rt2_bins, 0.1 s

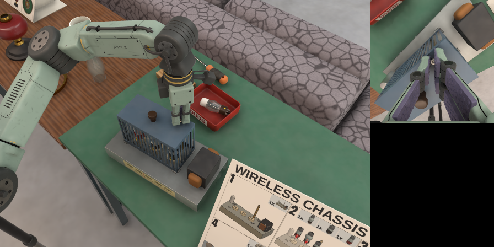R 704 -98 197, 0 0 -100, -37 -93 0, 5. Base. Camera 452 -512 833, 32 49 -81, 83 -56 -2

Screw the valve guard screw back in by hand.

0 128 128 128 128 128 110 255 128 128 128
